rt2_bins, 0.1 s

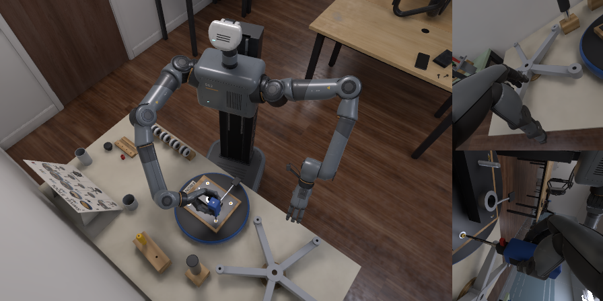R 551 93 236, 15 84 -52, -98 18 1, 35, tips 15 20 123, 26 71 124, 6 72 124, -15 72 121. L 420 428 201, -1 0 -100, -100 0 1, 96, tips 17 13 122, 29 -106 123, 6 -107 125, -18 -107 121. Base. Camera 1021 329 1516, -50 -18 -84, -33 94 -1

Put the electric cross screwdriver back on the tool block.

0 128 127 134 128 128 126 201 128 128 128 128 128 128 128 128 128 128 128 128 128 128 128 128 128 128 0 128 128 128 128 128 128 128 128 128 128 128 128 128 128 128
